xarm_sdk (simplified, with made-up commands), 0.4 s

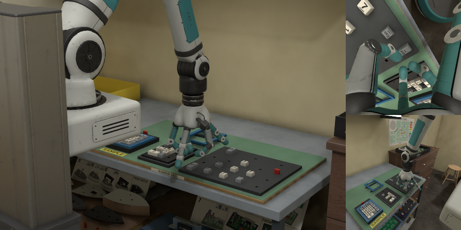R 471 18 62, 0 0 -100, -10 99 0, 20, tips 0 -18 133, 112 -36 130, 10 14 132, -11 14 133, -113 -37 129. Base. Camera -658 -990 640, 69 66 -29, 69 -72 0
arm.set_servo_cartesian([471.3, 18.3, 61.7, 179.8, 0.1, -174.2])
arm.set_gripper_position(106)
arm.move_thumb(0.0, -18.1, 133.0)
arm.move_index(111.8, -36.0, 130.2)
arm.move_middle(10.4, 14.2, 132.5)
arm.move_ring(-10.8, 14.3, 132.9)
arm.move_little(-112.7, -36.7, 129.3)
base.move(0.0, 0.0, 0.0)

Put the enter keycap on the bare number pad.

arm.set_servo_cartesian([470.6, 18.8, 42.1, 179.8, 0.1, -174.2])
arm.move_thumb(0.0, -17.8, 133.5)
arm.move_index(113.4, -36.4, 128.5)
arm.move_middle(10.8, 14.0, 132.5)
arm.move_ring(-11.2, 14.4, 133.0)
arm.move_little(-112.7, -36.6, 129.4)
base.move(0.1, -0.1, 0.0)
